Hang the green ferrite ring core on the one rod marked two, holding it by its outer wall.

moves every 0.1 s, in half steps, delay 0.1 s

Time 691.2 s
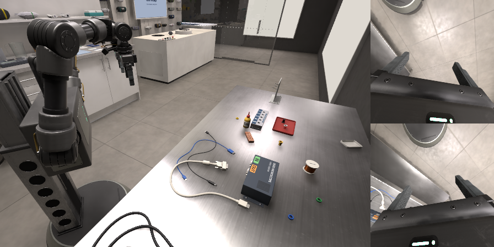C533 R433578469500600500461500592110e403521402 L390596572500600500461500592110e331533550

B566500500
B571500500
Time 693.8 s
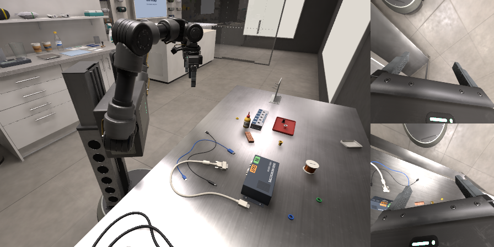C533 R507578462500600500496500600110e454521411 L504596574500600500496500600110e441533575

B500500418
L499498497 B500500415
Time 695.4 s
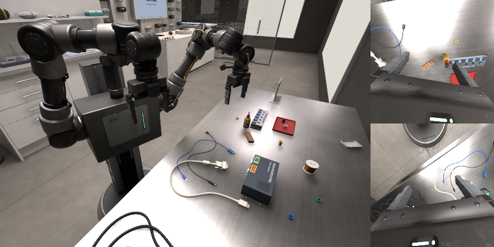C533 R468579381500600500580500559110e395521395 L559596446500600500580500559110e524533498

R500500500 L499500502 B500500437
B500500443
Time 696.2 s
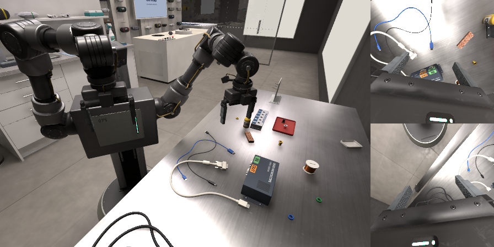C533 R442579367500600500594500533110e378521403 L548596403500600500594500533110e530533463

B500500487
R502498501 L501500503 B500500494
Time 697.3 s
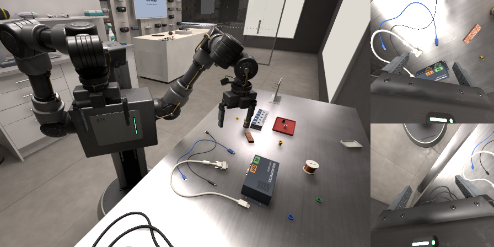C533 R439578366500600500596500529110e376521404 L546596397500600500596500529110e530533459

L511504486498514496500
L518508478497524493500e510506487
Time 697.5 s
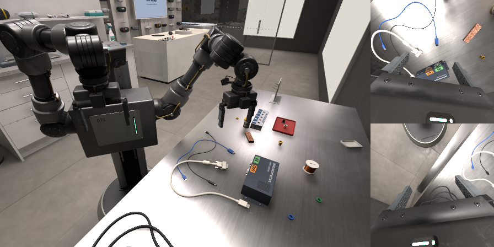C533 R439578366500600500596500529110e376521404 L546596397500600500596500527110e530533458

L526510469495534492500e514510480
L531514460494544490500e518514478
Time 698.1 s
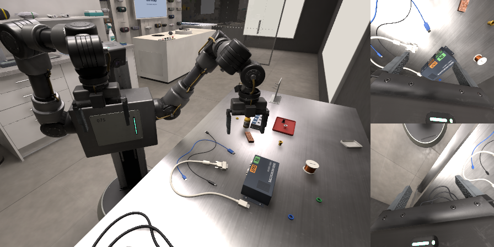C533 R439578366500600500596500529110e376521404 L555599386508599493599491487110e535536452

L559524428495574474500e526528464
L563526426497576470500e529532464
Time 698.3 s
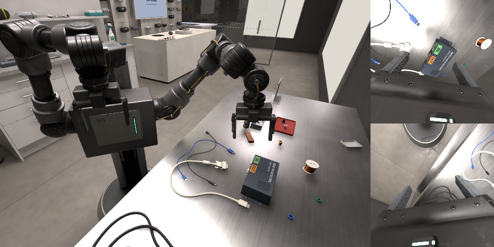C533 R439578366500600500596500529110e376522404 L560602380513598489592483465110e537538449

L567528423499578467500e530534462
L568528424501576463500e530536462
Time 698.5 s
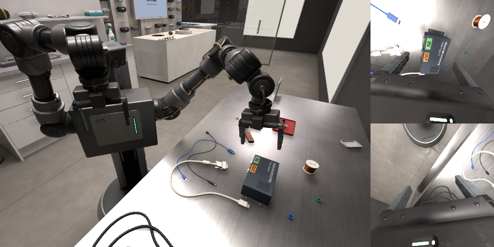C533 R439578366500600500596500529110e376522404 L566604373519597484579475443110e539541445

L571528428504576463500e529538466
L572526431506572459500e528542468
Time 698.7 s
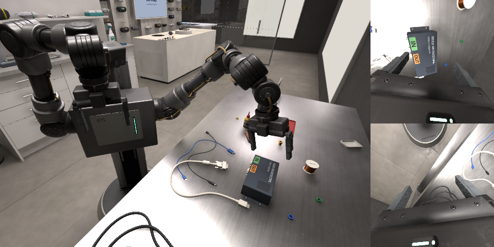C533 R439578366500600500596500529110e376521404 L573607365525594478558468425110e542545441

L573524436507568457500e527542470
L573526441510564457500e526542471
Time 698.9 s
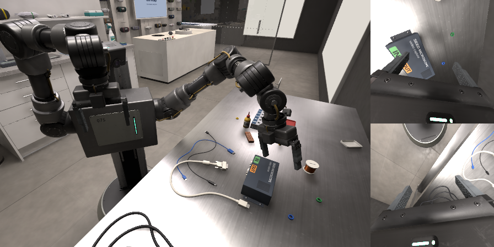C533 R439578366500600500596500529110e376521404 L580610358531591473533463413110e545549437

L571524447512560456500e526540476
L569522455514554457500e525540478
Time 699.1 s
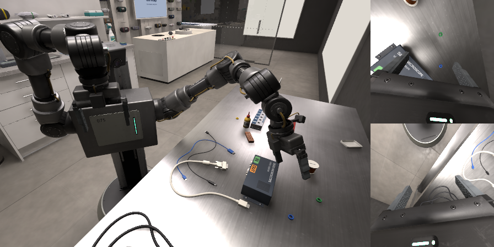C533 R439578366500600500596500529110e376521404 L589613351539586468502464407110e548555433

L566522463516548458500e523540481
L562520470516542461500e519538483
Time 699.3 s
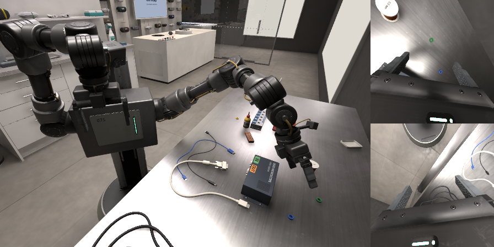C533 R439578366500600500596500529110e376521404 L594615348543583465485469406110e549556431

L557516476515536463500e517534487
L550514483515530467500e515530490
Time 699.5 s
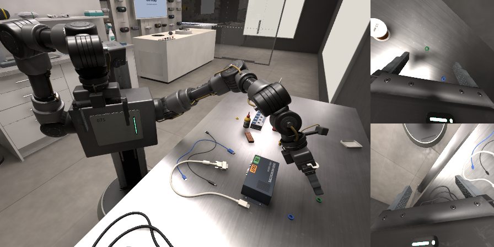C533 R439578366500600500596500529110e376521404 L601617344550578463464480409110e552562429

L542512488515524472500e512524491
L534510490512518477500e509520493
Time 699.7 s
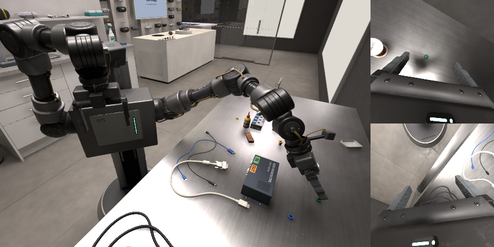C533 R439578366500600500596500529110e376521404 L606619343554575462454489412110e553564428

L526508492509514482500e508516495
L516504496507510488500e505512499
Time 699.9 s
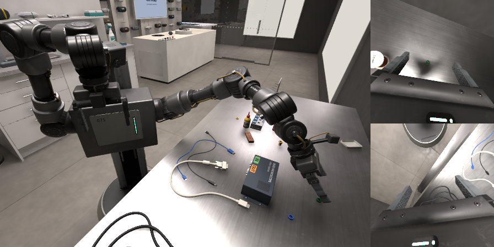C533 R439578366500600500596500529110e376521404 L609619342557573462449495414110e554565427

L508500498
hold
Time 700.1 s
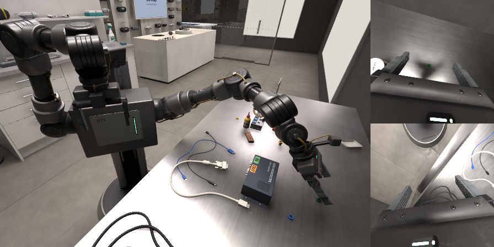C533 R439578366500600500596500529110e376522404 L611620341559571461445500416110e554567427

hold
hold
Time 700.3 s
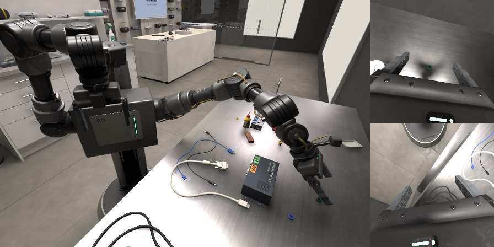C533 R439578366500600500596500529110e376522404 L611620341559571461445500416110e554567427

hold
L499514502500500500460
L499530502500500500460
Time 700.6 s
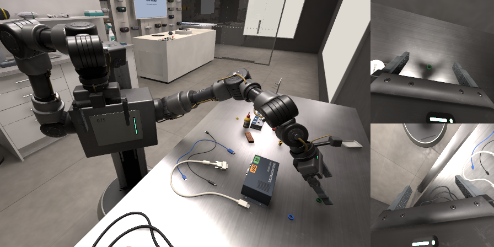C533 R439578366500600500596500529110e376522404 L611620341559571461445500416110e554567427

L501548503500500500460
L502554501500500500460
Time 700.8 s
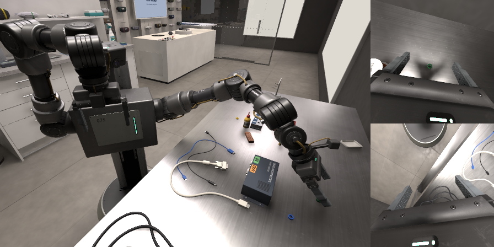C533 R439578366500600500596500529110e376522404 L611625341559571461445500416093e555569427

L500550500500500500460
L498540499500500500460
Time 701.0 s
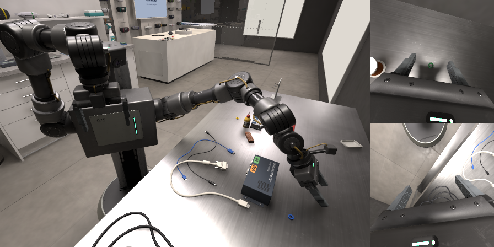C533 R439578366500600500596500529110e376522404 L611630341559571461445500416064e557571427

L498526499500500500472
L500516500
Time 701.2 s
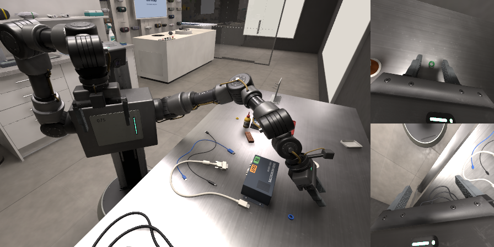C533 R439578366500600500596500529110e376522404 L611633341559571462445500416043e557572427

L500506500
hold
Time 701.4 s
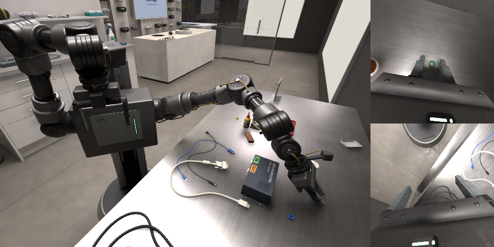C533 R439578366500600500596500529110e376522404 L611634341559571462445500416036e557573427

hold
L500500500500500500464
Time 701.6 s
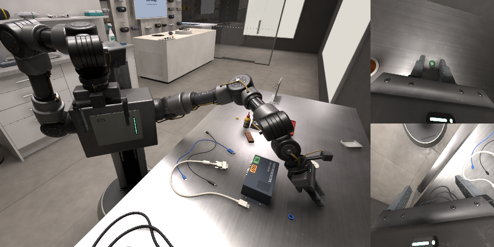C533 R439578366500600500596500529110e376522404 L611634341559571461445500416036e557573427

hold
hold
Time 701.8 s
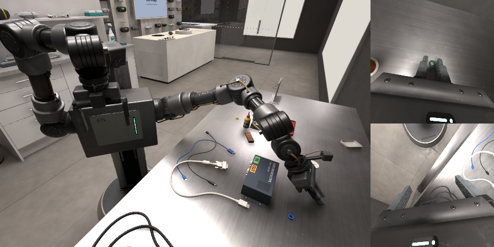C533 R439578366500600500596500529110e376522404 L611634341559571461445500416015e557573427

hold
hold
hold
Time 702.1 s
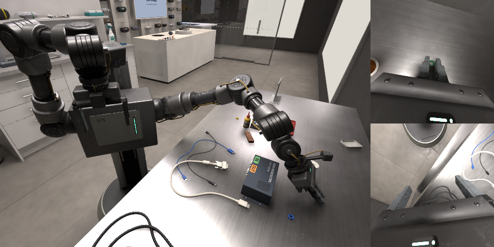C533 R439578366500600500596500529110e376522404 L611634341559571461445500416015e557573427

L499482506
L501462517499498502500
L504442540493490503500
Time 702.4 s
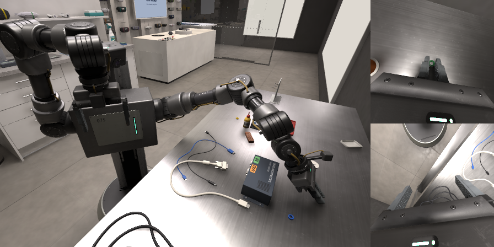C533 R439578366500600500596500529110e376522404 L611633342559571461445500416015e557571428

L507436562489480507500
L511440586487470511500
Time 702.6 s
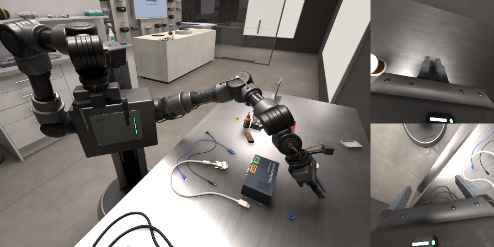C533 R439578366500600500596500529110e376522404 L612627346560571462449497414015e558569434

L515448600486466512500e516490575
L514456609484464511500e518500583
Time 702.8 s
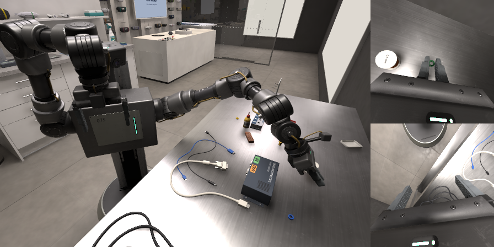C533 R439578366500600500596500529110e376522404 L613622352560571464455492411015e558567437

L514462613481464512500e513496587
L515468616482464510500e503486585
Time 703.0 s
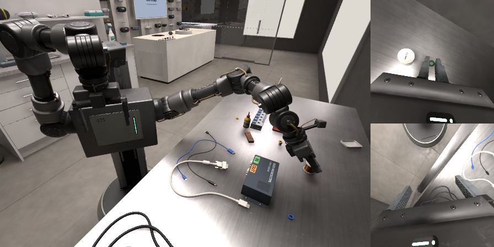C533 R439578366500600500596500529110e376521404 L614618363562571467466486407015e560567445

L515470616482462510500e494476585
L514474618482462510500e486474585
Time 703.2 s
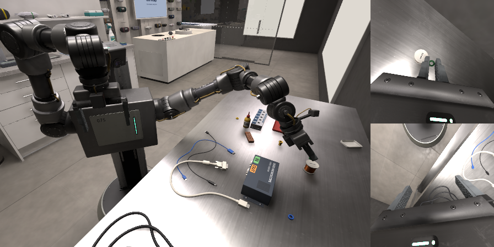C533 R439578366500600500596500529110e376522404 L616614374563572469478479405015e561567454

L515476616482462510500e480474584
L514480618481464508500e476474583
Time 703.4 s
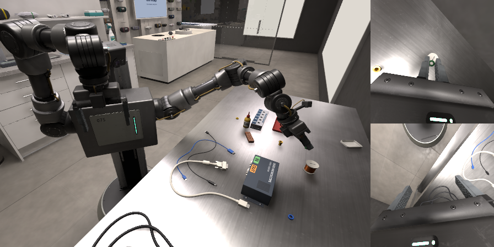C533 R439578366500600500596500529110e376522404 L617611388564572473494470405015e559563467

L515480619481462508500e471472583
L515482619483462506500e465470582
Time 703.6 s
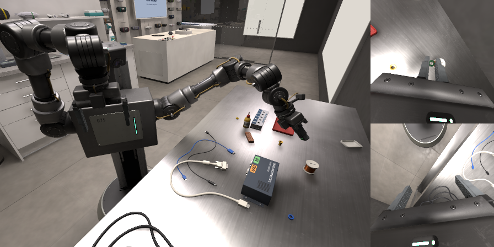C533 R439578366500600500596500529110e376522404 L618610396565572476503466406015e558562471

L514482620481462505500e457466577
L513484619481464505500e458476578
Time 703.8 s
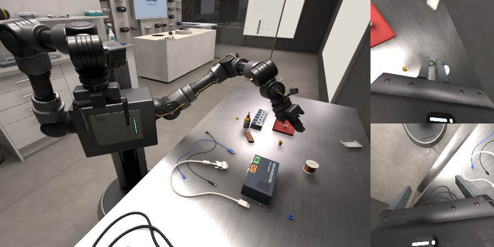C533 R439578366500600500596500529110e376521404 L620608411567572480519458411015e553558483

L513484619481464505500e459484576
L514488618479464504500e462492571
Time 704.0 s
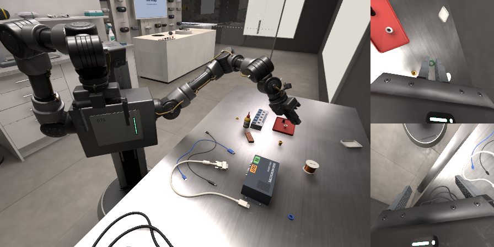C533 R439578366500600500596500529110e376521404 L621606419568572483527454415015e551557487

L515490619479462504500
L514490618480464502500
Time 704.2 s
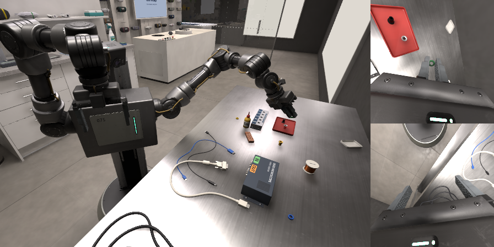C533 R439578366500600500596500529110e376522404 L623605434569571486540447425015e545557498

L514488618480464502500
L512490617479464499500
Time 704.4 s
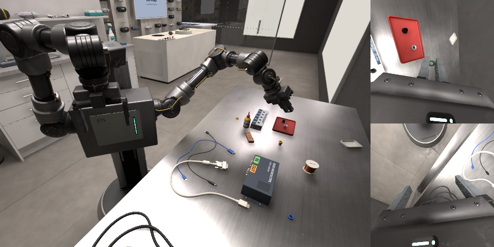C533 R439578366500600500596500529110e376522404 L624604445569571490549443434015e543559505

L512492617479464499500
L512494617478464498500
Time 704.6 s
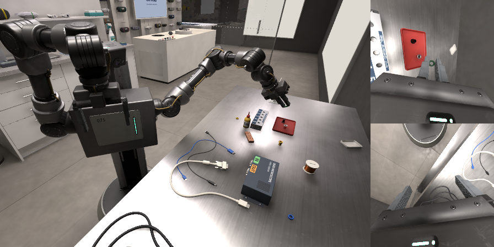C533 R439578366500600500596500529110e376522404 L625603454570571492555439442015e542560508

L515494616478464498500
L515494616478464498500
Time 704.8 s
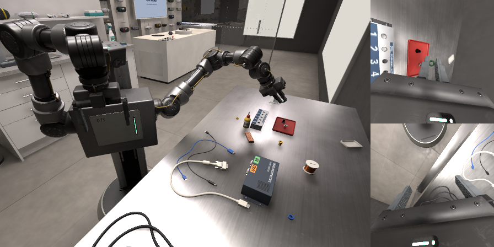C533 R439578366500600500596500529110e376522404 L627603468572570496562434458015e537564517

L515496616479466497500
L513496615479466497500
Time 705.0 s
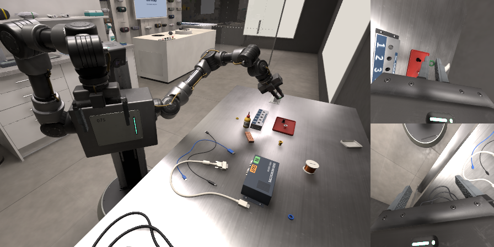C533 R439578366500600500596500529110e376522404 L628602477572569498565432467015e536565519

L513498615477466496500
L516498614478466494500
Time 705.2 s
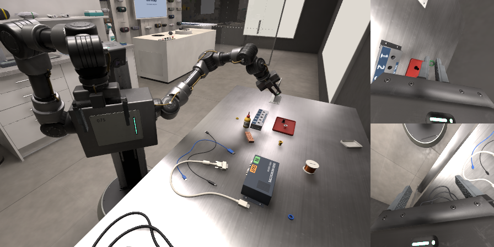C533 R439578366500600500596500529110e376522404 L630602488573569501567429480015e533568524

L516500614476466493500
L516500614476464493500
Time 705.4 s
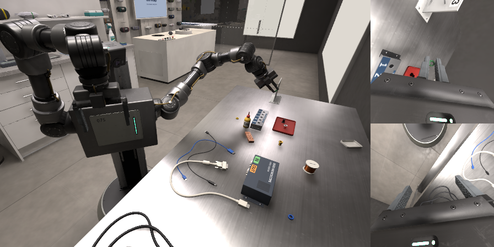C533 R439578366500600500596500529110e376522404 L632602502574567505567426497015e530572529

L516502614476466493500e489534526
L517504615477466491500e493536524
